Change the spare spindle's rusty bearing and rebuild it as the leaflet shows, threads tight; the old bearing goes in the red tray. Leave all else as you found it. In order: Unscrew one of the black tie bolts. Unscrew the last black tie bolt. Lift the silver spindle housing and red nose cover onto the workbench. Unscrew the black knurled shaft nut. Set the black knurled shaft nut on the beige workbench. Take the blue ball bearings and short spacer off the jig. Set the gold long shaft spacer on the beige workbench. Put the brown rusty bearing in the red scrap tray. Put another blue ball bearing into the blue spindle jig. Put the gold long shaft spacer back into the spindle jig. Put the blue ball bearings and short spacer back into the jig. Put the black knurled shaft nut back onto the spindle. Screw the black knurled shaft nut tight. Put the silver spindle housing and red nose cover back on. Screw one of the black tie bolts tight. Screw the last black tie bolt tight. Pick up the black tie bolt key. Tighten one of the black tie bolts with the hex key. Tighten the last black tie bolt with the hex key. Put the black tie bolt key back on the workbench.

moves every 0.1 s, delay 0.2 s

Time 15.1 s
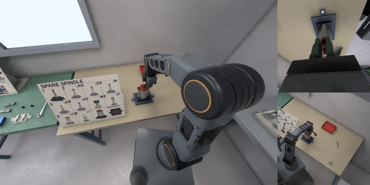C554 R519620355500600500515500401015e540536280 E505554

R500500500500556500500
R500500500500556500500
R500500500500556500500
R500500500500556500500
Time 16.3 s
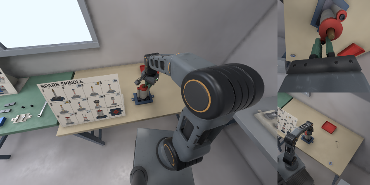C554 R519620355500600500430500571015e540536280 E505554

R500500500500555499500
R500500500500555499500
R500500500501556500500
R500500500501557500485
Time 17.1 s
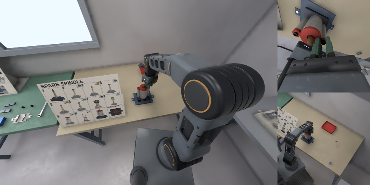C554 R519620355500600500571500570015e540536280 E505554

hold
hold
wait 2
R500499500500477500500
R500499500500454500500
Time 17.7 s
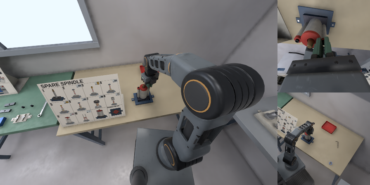C554 R519620355500600500588500547009e540536280 E505554

R500499500500444500500
R501499501500444500500
R501499501500444500500
R501499501500444500500
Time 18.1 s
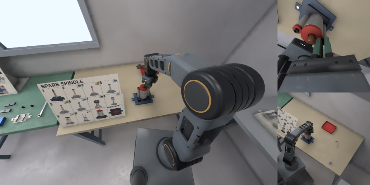C554 R519620354500600500551500586009e540536280 E505554

R501499501500443500500
R501499502500443500500
R501499502500444500500
R501499502500444500500
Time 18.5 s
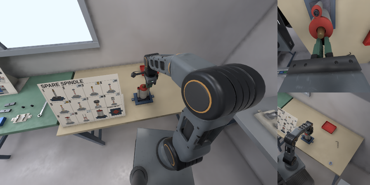C554 R519620354500600500470500596009e540536280 E505554

R501499502500444500500
R500499503500445500500
R500499503500444500500
R500499503501444500500
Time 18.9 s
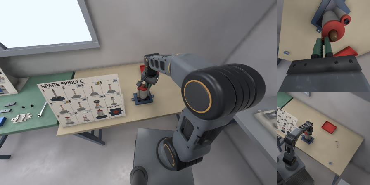C554 R519620354500600500414500552009e540536280 E505554

R500499503501444501500
R499499503501444501500
R499499503501444500500
R499499503501444500500
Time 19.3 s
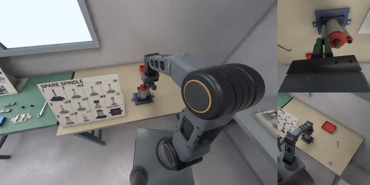C554 R519620354500600499408500461009e540536280 E505554

R499499503501445501500
R499499502500444501500
R499499502500443500500
R499499502500443500500
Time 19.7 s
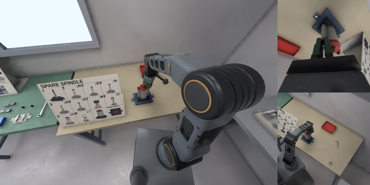C554 R519620354500600500466500406009e540536280 E505554

R498499502500445501500
R498499501500444501500
R499499501501443501500
R499499501501444501510
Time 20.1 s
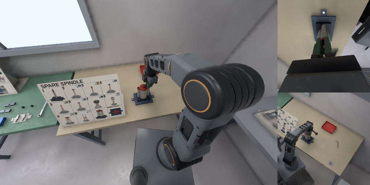C554 R519620354501600499538499408009e540536280 E505554

R499499501500444501506
R499499500500451500500
R499499500500491500500
R499500500500532500500
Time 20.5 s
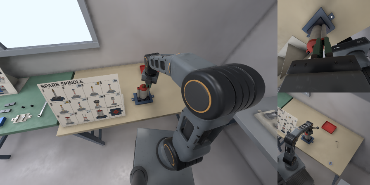C554 R519620355500600500597500477009e540536280 E505554

R500500500500552500500
R501500500500556500500
R500500500500557500500
R500500500500557500500
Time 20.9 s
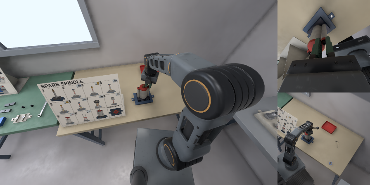C554 R519620355500600500589500454015e540536280 E505554

R500500500500556500500
R500500500500557500500
R500500500500556500500
R500500500500555500500
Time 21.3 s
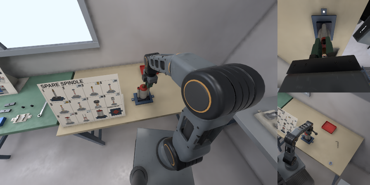C554 R519620355500600500525500403015e540536280 E505554

R500500500500556499500
R500500500500556499500
R500500500500557500500
R500500500500556500500
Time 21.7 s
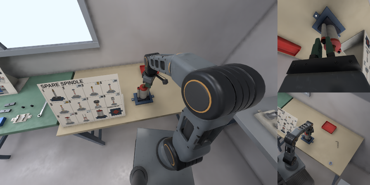C554 R519620355500600500446500416015e540536280 E505554

R501500500500556500500
R500500500500556500500
R500500500501556500500
R500500500500556500500
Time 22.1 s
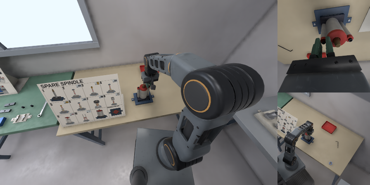C554 R519620355500600500401500485015e540536280 E505554

R500500500500557500500
R500500500500557500500
R500500500500557500500
R500500500500555500500
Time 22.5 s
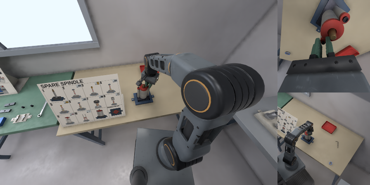C554 R519620355500600500422500563015e540536280 E505554

R500500500500556500500
R500500500501557500500
R500500500501557500500
R500500500500556500485
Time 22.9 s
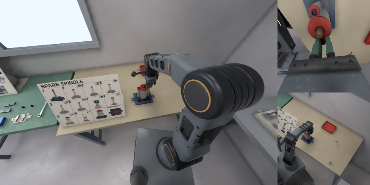C554 R519620355500600500494500600015e540536280 E505554

R500500500500555500500
R500500500500553500500
R500499500500533500500
hold
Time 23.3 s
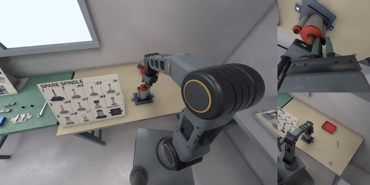C554 R519620355500600500571500571011e540536280 E505554

hold
R500499500500500500500
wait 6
R500498500500477500500
R500498500500454500500
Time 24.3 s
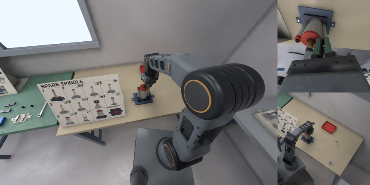C554 R519620355500600500588500547009e540536280 E505554

R501498500500444500500
R501498500500444500500
R501498501500444500500
R501498501500445500500
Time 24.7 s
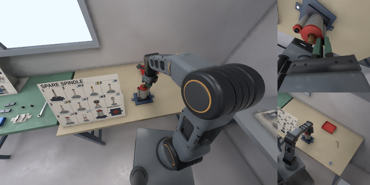C554 R519620354500600500551500586009e540536280 E505554

R501498501500444500500
R501498502500444500500
R501498502500444500500
R501498502500444500500
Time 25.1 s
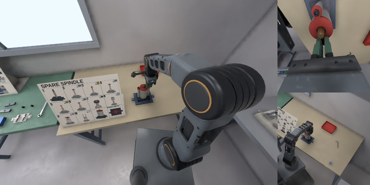C554 R519620354500600500471500596009e540536280 E505554

R501498503501444500500
R500498503501444500500
R500498503501444500500
R500498503500444501500
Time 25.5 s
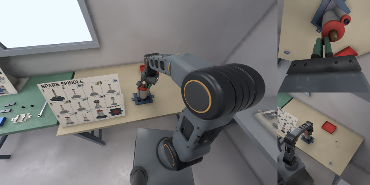C554 R519620354500600499409500542009e540536280 E505554

R500498503500444501500
R500498503501444500500
R499498503501443500500
R499498502501443501500
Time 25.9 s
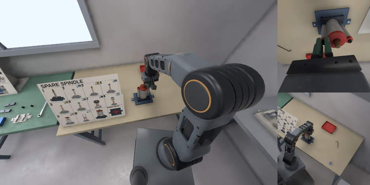C554 R519620354500600499408499462009e540536280 E505554

R499498502501444501500
R499498502501444501500
R499498502500444500500
R499498502500444500500
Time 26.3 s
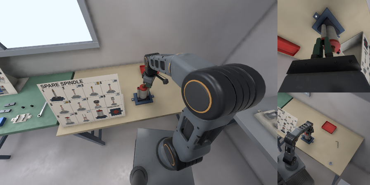C554 R519620354500600500467500406009e540536280 E505554

R499498502500443501500
R499498501501444501500
R499498501501444501500
R499498501500445500510
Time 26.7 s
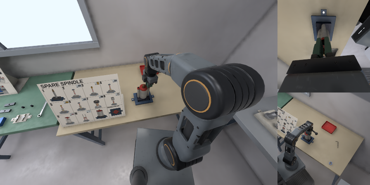C554 R519620354500600499548499412009e540536280 E505554

R499498501500443500506
R499498501500451501500
R500500500500491501500
R501501500500532500500
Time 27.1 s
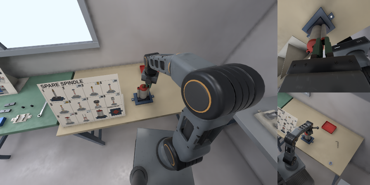C554 R519620354501600500594499466010e540536280 E505554

R500500500500552500500
R500500500500556500500
R500500500500556500500
R500500500500556500500
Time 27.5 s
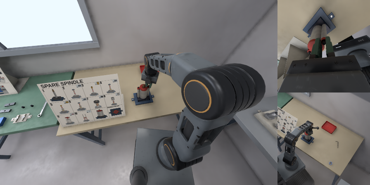C554 R519620355500600500589500454015e540536280 E505554

R500500500500556500500
R500500500500556500500
R500500500500555500500
R500500500500556500500
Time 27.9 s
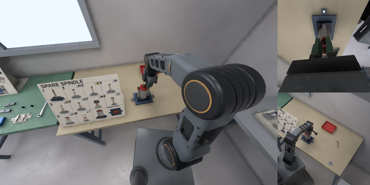C554 R519620355500600500524500403015e540536280 E505554

R500500500500557500500
R500500500500556500500
R500500500500556500500
R500500500500556500500
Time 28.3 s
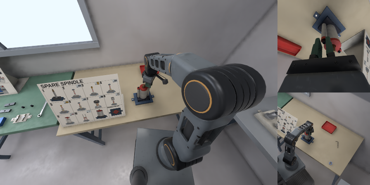C554 R519620355500600501445500417015e540536280 E505554

R500500500500557500500
R500500500500555500500
R500500500500555500500
R500500500500556500500
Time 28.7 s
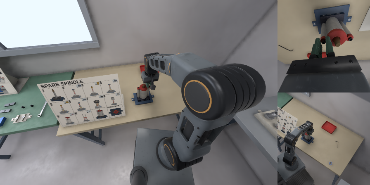C554 R519620355500600501401500486015e540536280 E505554

R500500500500556500500
R500500500500556500500
R500500500500556500500
R501499500500557500500
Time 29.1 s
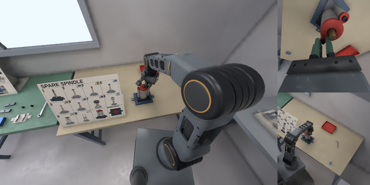C554 R519620355500600500423500563015e540536280 E505554

R501499500501556500500
R500500500501556500500
R499500499500556500500
R500500500500557500485
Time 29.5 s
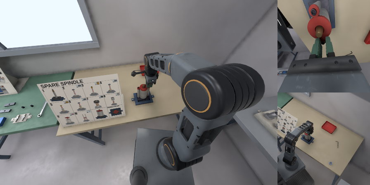C554 R519620355500600500495500600015e540536280 E505554

R500500500500556500500
R500500500500552500500
R500500500500532500500
R500500500500512500500
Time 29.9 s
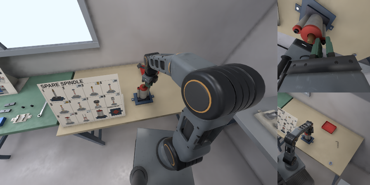C554 R519620355500600500571500571015e540536280 E505554

hold
hold
hold
hold
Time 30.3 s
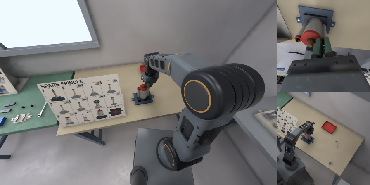C554 R519620355500600500588500547009e540536280 E505554

hold
hold
R500501500
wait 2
R500501500500477500500
R500501500500454500500
R500501500500445500500
R501501500500444500500
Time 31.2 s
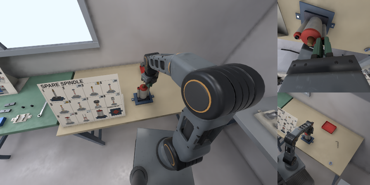C554 R519620355500600500581500558009e540536280 E505554

R501501501500443500500
R501501501500444500500
R501501501500443500500
R501501501500442500500
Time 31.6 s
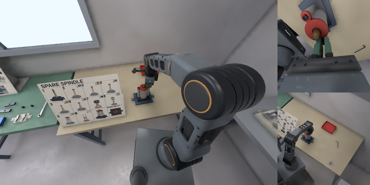C554 R519620354500600500503500600009e540536280 E505554

R501501502500443500500
R501501502500443500500
R501501502500443500500
R500501503500442500500
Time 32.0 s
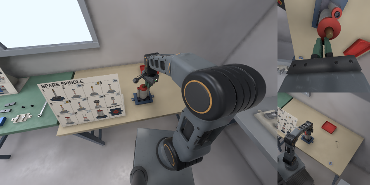C554 R519620354500600500428500569009e540536280 E505554

R500501503500443500500
R500501503500443500500
R500501503501443500500
R499501503501444501500
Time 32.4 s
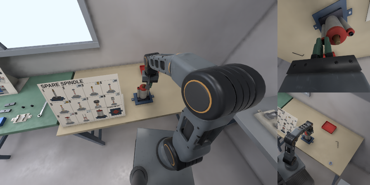C554 R519620354500600499400500503009e540536280 E505554

R499501503500443501500
R499501503500443500500
R499501502501443500500
R499501502501443501500
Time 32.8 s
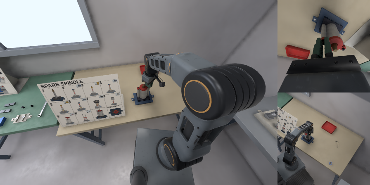C554 R519620354500600499431499428009e540536280 E505554

R499501502500443501500
R499501502500442500500
R499501501501443500500
R499501501500443501500
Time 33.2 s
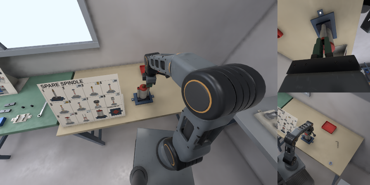C554 R519620354500600499507499400009e540536280 E505554

R499501501500444501500
R499501501500443500510
R499501501500443500506
R499501500500451500500
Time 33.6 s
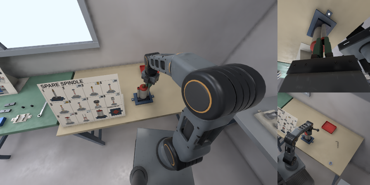C554 R519620355500600500585500447009e540536280 E505554

R499501500500489501500
R500501500500531500500
R501500501500553500500
R500499500501557500500
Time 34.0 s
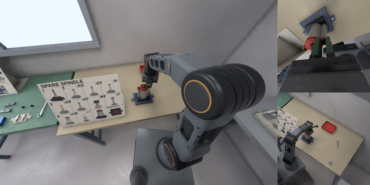C554 R519620354500600500598500482015e540536280 E505554

R500500500501557500500
R500500500500555500500
R500500500500556500500
R500500500500556500500
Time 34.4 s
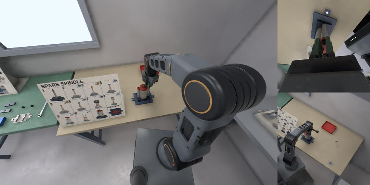C554 R519620355500600501553500415015e540536280 E505554

R500500500500557500500
R500500500500557500500
R500500500500556500500
R500500500500556500500
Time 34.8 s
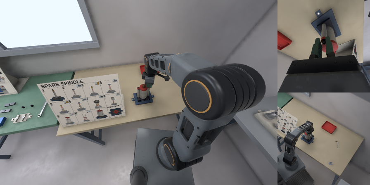C554 R519620355500600500473500404015e540536280 E505554

R500500500500556500500
R500500500500556500500
R500500500500557500500
R500500500500556500500
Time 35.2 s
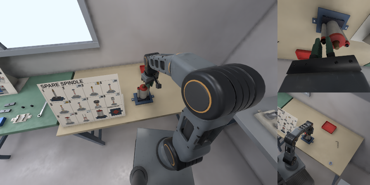C554 R519620355500600500410500456015e540536280 E505554

R500500500500556500500
R500500500500556500500
R500500500500556500500
R500500500501556500500
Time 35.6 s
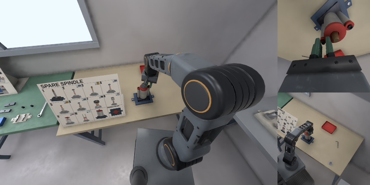C554 R519620355500600500407500536015e540536280 E505554

R500500500501556500500
R500500500500556500500
R500500500500556500500
R500500500500555500500
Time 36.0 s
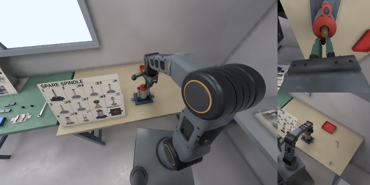C554 R519620355500600500465500594015e540536280 E505554

R500500500500555500500
R500500500500557500485
R500500500500556500500
R500500500500552500500
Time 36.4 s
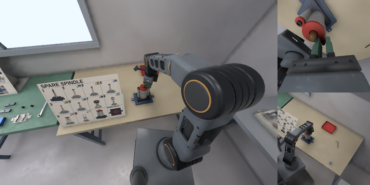C554 R519620355500600500545500589015e540536280 E505554

R500500500500532500500
R500500500500513500500
hold
hold
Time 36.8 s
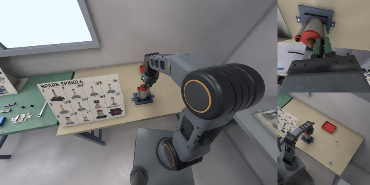C554 R519620355500600500588500547009e540536280 E505554

hold
hold
R500500500500477500500
R500500500500453500500
R500500500500444500500
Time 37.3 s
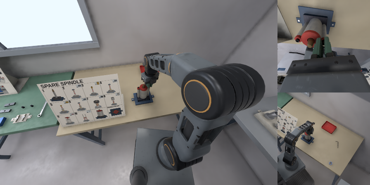C554 R519620355500600500587500550009e540536280 E505554

R501500501500444500500
R501500501500444500500
R501500501500443500500
R501500501500444500500
